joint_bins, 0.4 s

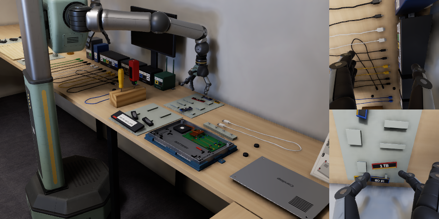R joints 91 34 -114 52 -72 14 -1, 651 -387 846, 0 -1 -100, -35 94 -1, 66, tips 0 -43 145, 23 103 129, 0 41 146, -23 102 129. L joints 140 78 -137 134 -85 7 -38, 357 377 965, 0 0 -100, 100 0 0, 126, tips 0 76 145, 23 -74 147, 0 -74 147, -23 -74 147. Torso joints 727. Base. Camera -400 -1792 1532, 46 78 -42, 87 -50 2

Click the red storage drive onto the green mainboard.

120 132 130 132 139 123 130 134 128 128 128 128 128 128 128 128 128 128 128 128 128 128 128 128 128 128 128 255 128 128 128 128 128 128 128 128 128 128 128 128 128 128 128 128
